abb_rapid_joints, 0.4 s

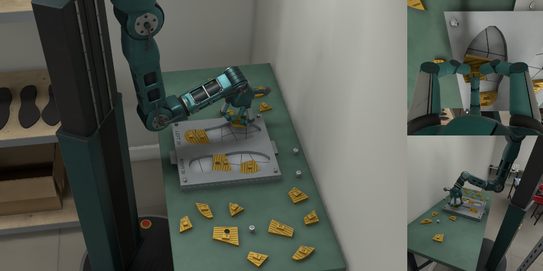R joints -44 -2 108 27 -75 138, 286 269 59, 0 0 -100, -5 -100 0, 16, tips 0 -18 136, 16 9 136, -11 6 136. Torso joints 811. Base. Camera 629 -1075 1339, -24 67 -70, 94 33 0
MoveAbsJ [-44.5,-2.4,108.0,26.7,-75.5,137.7], vmax, fine, tool0;
g_MoveTo 15.8;
Set_thumb [0.0,-18.2,136.1];
Set_index [15.5,9.0,136.1];
Set_middle [-10.9,6.3,136.0];
Set_torso [811.3];
Set_base [0.0,0.0,0.0];

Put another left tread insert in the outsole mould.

MoveAbsJ [-44.7,-2.5,104.6,26.6,-72.4,136.2], vmax, fine, tool0;
g_MoveTo 1.1;
Set_thumb [0.0,1.7,121.0];
Set_index [-8.5,-7.1,112.1];
Set_middle [12.1,-6.7,112.0];
Set_base [0.3,0.0,0.0];
